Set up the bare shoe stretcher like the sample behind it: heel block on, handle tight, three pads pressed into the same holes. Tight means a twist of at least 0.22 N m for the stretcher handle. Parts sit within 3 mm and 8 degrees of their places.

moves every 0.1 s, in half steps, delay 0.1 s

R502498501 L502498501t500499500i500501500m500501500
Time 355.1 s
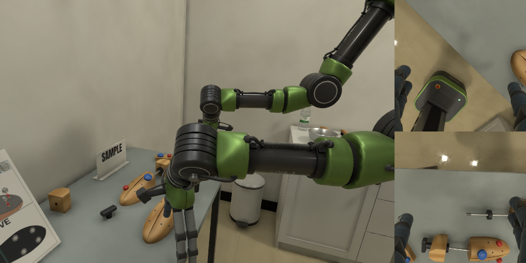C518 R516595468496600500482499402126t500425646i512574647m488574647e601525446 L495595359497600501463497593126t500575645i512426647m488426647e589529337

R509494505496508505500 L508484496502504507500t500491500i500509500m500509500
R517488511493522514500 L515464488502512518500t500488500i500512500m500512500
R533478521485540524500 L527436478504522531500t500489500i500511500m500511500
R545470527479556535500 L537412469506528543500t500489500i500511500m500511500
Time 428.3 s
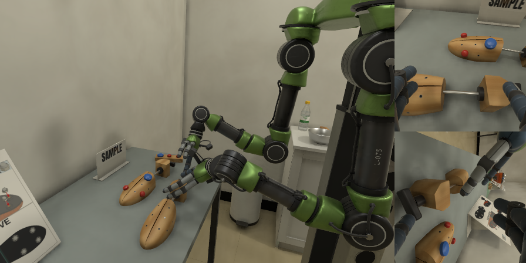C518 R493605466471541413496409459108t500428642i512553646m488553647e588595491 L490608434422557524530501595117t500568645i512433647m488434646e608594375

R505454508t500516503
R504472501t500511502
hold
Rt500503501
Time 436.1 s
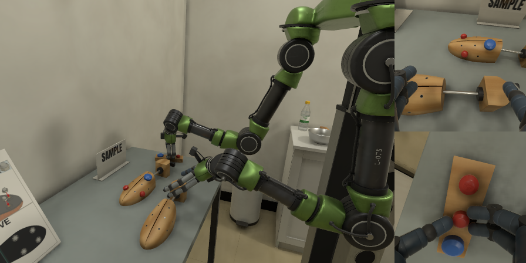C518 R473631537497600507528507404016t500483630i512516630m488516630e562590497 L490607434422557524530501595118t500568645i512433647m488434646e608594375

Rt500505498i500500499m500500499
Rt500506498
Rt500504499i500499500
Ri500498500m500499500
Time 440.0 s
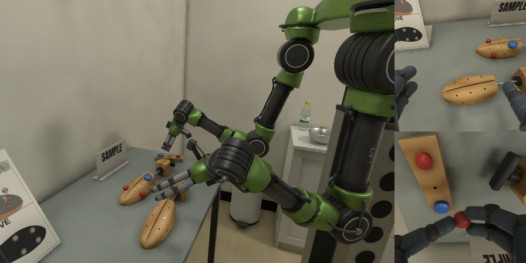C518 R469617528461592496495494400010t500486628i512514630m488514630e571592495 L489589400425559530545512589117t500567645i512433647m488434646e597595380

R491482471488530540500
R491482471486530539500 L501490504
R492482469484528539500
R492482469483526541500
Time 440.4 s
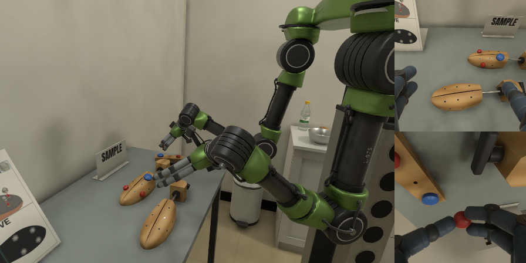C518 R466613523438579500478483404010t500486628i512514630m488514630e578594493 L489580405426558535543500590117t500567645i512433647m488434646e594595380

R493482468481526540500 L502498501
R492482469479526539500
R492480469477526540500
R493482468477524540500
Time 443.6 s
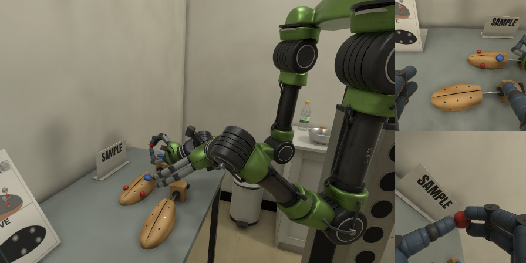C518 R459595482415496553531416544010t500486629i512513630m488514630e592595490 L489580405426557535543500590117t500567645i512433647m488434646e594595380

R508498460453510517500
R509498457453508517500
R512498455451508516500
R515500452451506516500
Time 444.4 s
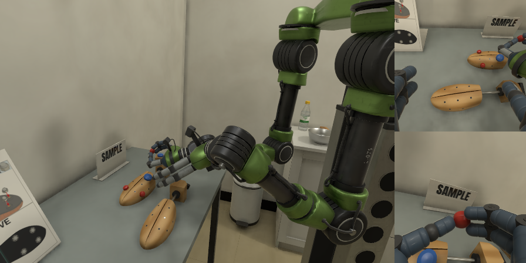C518 R462596468420512559549457576010t500486629i512513630m488514630e590595489 L489580405426557535543500590117t500567645i512433647m488434646e594595380

R523508442449502511500
R524510439450502509500
R527512437450502508500
R527514431450502508500
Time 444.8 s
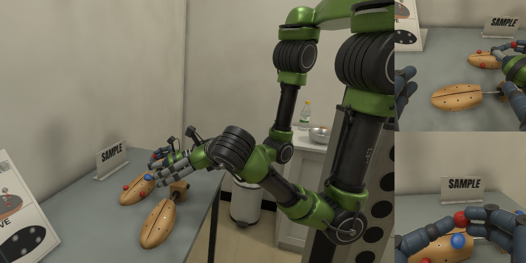C518 R465597458420523556553484583010t500486629i512513630m488514630e591595489 L489580405426557535543500590117t500567645i512433647m488434646e594595380

R529518426451500506500t500508496
R529520427458500504500
R526520433465502502500
R519514454478502503500
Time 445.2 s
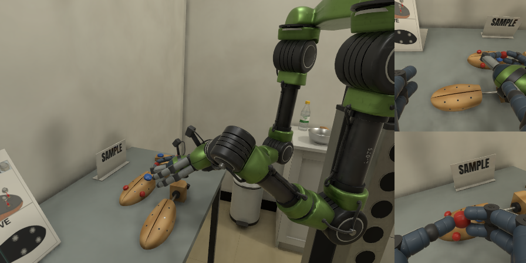C518 R469600448420533549554506584010t500486629i512513630m488514630e590595488 L489580405426557535543500590117t500567645i512433647m488434646e594595380

hold
hold
hold
hold
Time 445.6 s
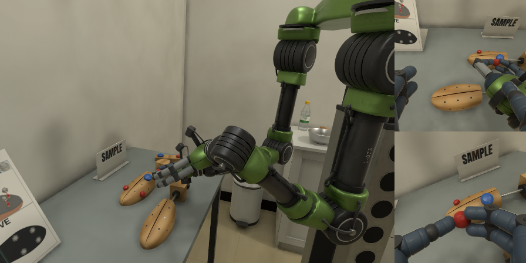C518 R472602440420538546555517582010t500486629i512513630m488514630e590595487 L489580405426557535543500590117t500567645i512433647m488434646e594595380

hold
hold
R501498503
hold
R503498503
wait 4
B497507500
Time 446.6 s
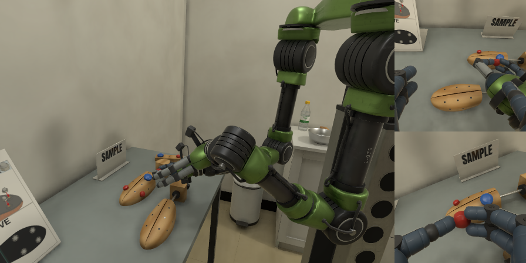C518 R472602441419538546555517582010t500486629i512513630m488514630e590595487 L489580405426557535543500590117t500567645i512433647m488434646e594595380

B492520500
B487534500
B482545500
B479552500
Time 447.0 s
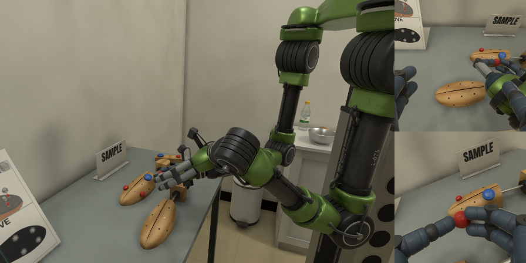C518 R475602435420538545555518582010t500486629i512513630m488514630e593595480 L491580399426558535543501590117t500567645i512433647m488434646e597595373

B478556500
B478555500
B480549500
B484540500
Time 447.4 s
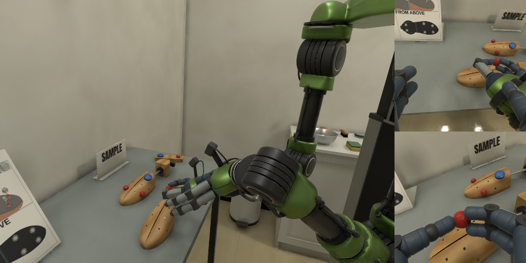C518 R483602413419538546554517582010t500486629i512513630m488514630e602595457 L500580377426557535543500590117t500567645i512433647m488434646e606595350

B488529500
B493516500
hold
hold
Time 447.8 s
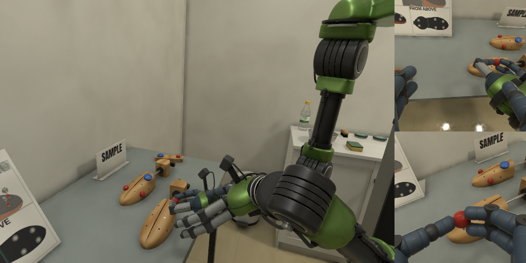C518 R490602397419538546555517582010t500486629i512513630m488514630e608595444 L507580360426557535543500590117t500567645i512433647m488434646e612595337

hold
hold
R504496495500500500500
hold
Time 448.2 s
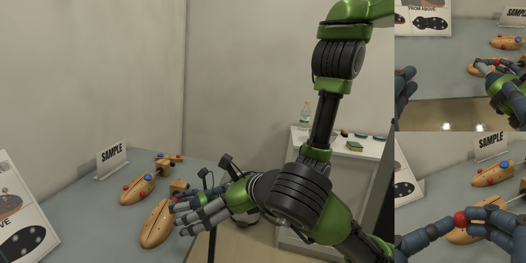C518 R490602398420538546555517582010t500486629i512513630m488514630e608595444 L506580362426558535543500590117t500567645i512433647m488434646e612595337

hold
hold
R501500503502500501500 L497500503t500499500m500502500
R502502505510496502500 L478506501505494493500t500490500i500509500m500510500
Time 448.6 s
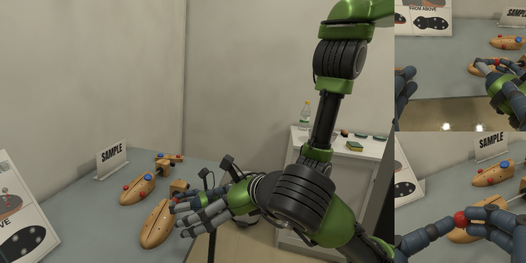C518 R490602397420538546555517582010t500486629i512513630m488514630e608595444 L507580361426557535543500590117t500567645i512433647m488434646e612595337

R504506508519494501500 L454516503509490486500t500488500i500512500m500513500
R502510511531490503500 L428528512513484477500t500488500i500511500m500513500
R503514516539488504500 L408538526515484469500t500488500i500511500m500513500
R502516518545486504500 L399546544516486463500t500488500i500512500m500513500
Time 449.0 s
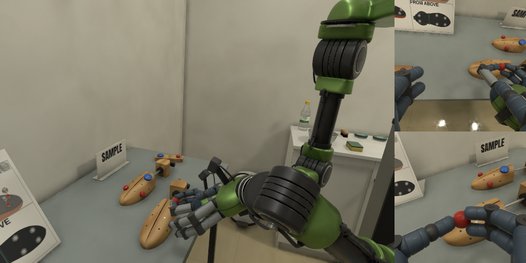C518 R490603398418534547552510585010t500486629i512513630m488514630e608595445 L501583362428561534538494592093t500556645i512444647m488446646e607595336

R503514516547486504500 L399550561514490461500t500488500i500512500m500513500
R503512514549488505500 L406550577510494461500t500495500i500512500m500505500
R504512512549488505500 L415552588505498462500t500495500i500505500m500505500
R504512512549488505500 L425554596498502463500t500496500i500505500
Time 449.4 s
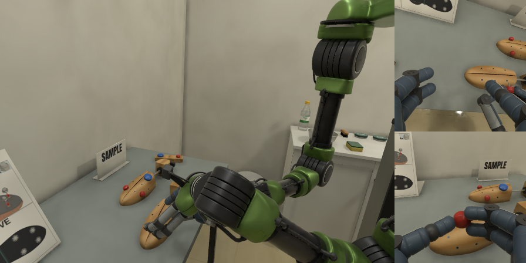C518 R490605401414521547546491588010t500486629i512513630m488514630e611595447 L486590369439571535530480593068t500543645i512456647m488459646e590592336

R504510512550488503500 L433558601491506465500t500495500i500502500m500504500
R505510510550490503500 L443562605482510468500t500498500i500502500m500501500
R505508508550490503500i500494497 L448564607475514470500
R504510506549490505500 L455564607470516470500
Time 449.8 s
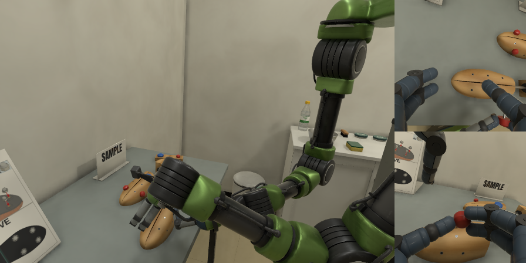C518 R490606403411504545540464584010t500486629i512513630m488514630e613595449 L472601386457584533527476593059t500538646i512462647m488463646e572586341

R504508506549490505500 L461562603467518473500
R505506504550490503500 L467556597464518476500
R505504504550490503500 L473550586463516480500
R506504502550490503500 L483536570467514486500
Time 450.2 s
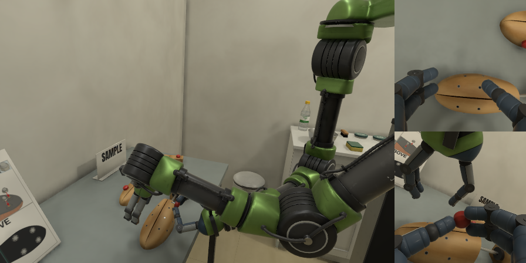C518 R491608404408490539537443573010t500486629i512513630m488514630e614595450 L465612403475595520533488594059t500538646i512462647m488463646e556575352

R506504502550490503500 L489526553472510490500
R506504502551490501500 L495514532
R506502500551490501500
R506502500549490501500 L501500503498502499500
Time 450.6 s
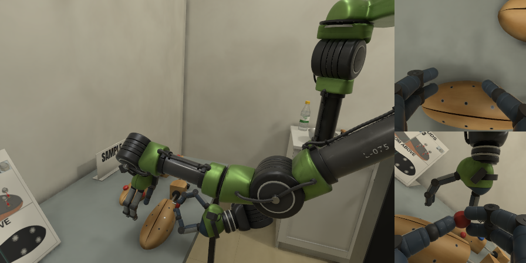C518 R491608404407479529534424556010t500486629i512513630m488514630e616595451 L463618413483598505538502592059t500538646i512462647m488463646e546563362

R506502500548492503500
R504502499550492503500 L503498499
R505502498551490501500
R505500498551490501500
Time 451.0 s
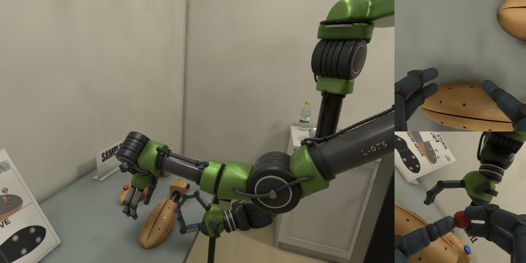C518 R492609404406472517533412534010t500486629i512513630m488514630e618595452 L463618413483599504539502592059t500538646i512462647m488463646e546562363

R507500498549490501500
R507500498551492501500
R505500498551492501500
R505500498551490501500
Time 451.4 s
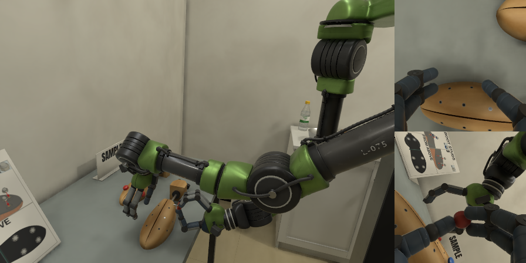C518 R492609403405469503532406510010t500486629i512513630m488514630e619595453 L463618413483599504539502592059t500538646i512462647m488463646e546562363

R505500498549490501500
R505500498549490501500
R506498496549490501500
R506498496551490501500
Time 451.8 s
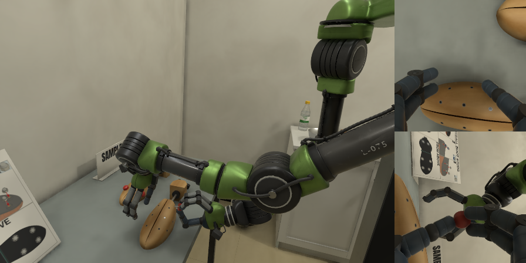C518 R493609402405469489532407485010t500486629i512513630m488514630e621594454 L463618413483599505539502592059t500538646i512462647m488463646e546562363

R506500496551490501500
R503500497551490501500
R503500497549490501500
R503500497549490501500
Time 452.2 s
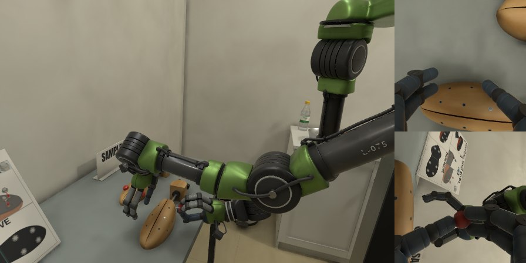C518 R493609402407474475534415461010t500486629i512513630m488514630e623594455 L463618413483599504539502592059t500538646i512462647m488463646e546562363

R503502497551490501500
R501502496551490501500
R501500496551490501500
R501500496549490501500
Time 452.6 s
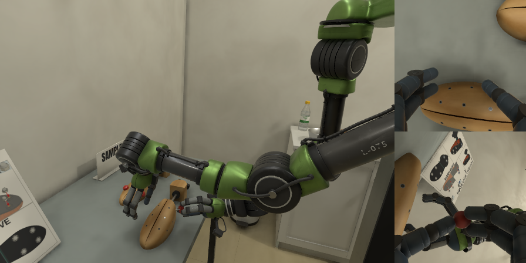C518 R494610401409483463537429440010t500486629i512513630m488514630e624594455 L463618413483599504539502592059t500538646i512462647m488463646e546562363

R501502496549490501500
R501502496549490501500
R501502496551490501500
R499502496551490501500
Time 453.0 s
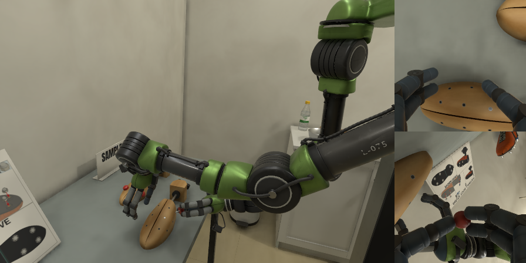C518 R494611400411495455541448425010t500486629i512513630m488514630e625594455 L463618413483599504539502592059t500538646i512462647m488463646e546562363

R499504497551490501500
R499504497549488501500
R499504496549488501500
R499502496549488501500
